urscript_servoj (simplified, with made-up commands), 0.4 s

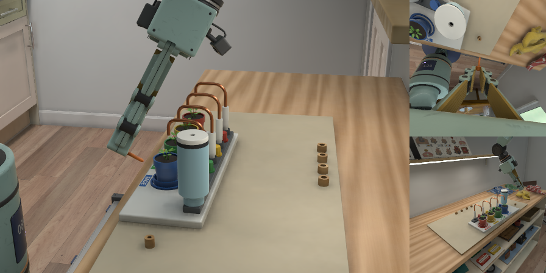R joints 31 18 120 -25 66 -6, 372 -355 1052, -50 -16 -85, -9 -97 23, 13. Torso joints 31. Base. Camera 348 -1257 1412, 16 91 -37, 98 -17 -1
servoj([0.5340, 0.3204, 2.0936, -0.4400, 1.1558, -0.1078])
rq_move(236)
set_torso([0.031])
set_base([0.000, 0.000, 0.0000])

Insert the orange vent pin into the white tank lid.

servoj([0.3868, 0.4467, 1.9983, -0.5447, 1.3956, -0.1139])
rq_move(244)
